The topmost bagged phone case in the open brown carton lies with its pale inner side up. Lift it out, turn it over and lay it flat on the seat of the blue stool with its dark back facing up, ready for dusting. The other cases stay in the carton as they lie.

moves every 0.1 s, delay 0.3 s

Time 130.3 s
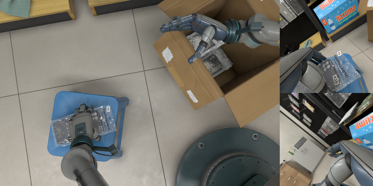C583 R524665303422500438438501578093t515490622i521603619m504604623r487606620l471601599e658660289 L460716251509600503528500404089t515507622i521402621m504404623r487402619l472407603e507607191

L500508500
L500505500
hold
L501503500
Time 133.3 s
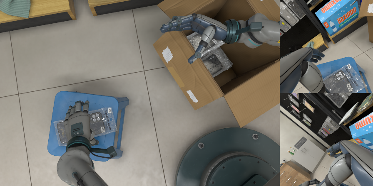C583 R524665303422500438438501578093t515490622i521603619m504604623r487606620l471601599e658660289 L459704250507600502528500404093t515518618i521389615m504387618r487386615l472392594e514601191

hold
hold
hold
hold
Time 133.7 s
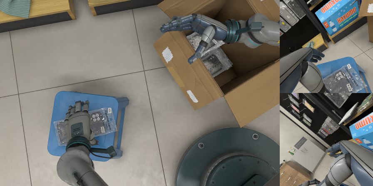C583 R524665303422500438438501578093t515490622i521603619m504604623r487606620l471601599e658660289 L459704250507600502528500404093t515518618i521389615m504387618r487386615l472392594e514601191

hold
hold
hold
hold
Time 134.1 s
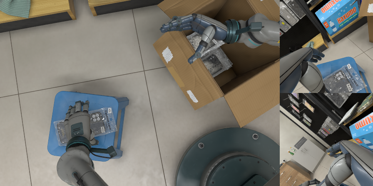C583 R524665303422500438438501578093t515490622i521603619m504604623r487606620l471601599e658660289 L459704250507600502528500404093t515518618i521389615m504387618r487386615l472392594e514601191

done
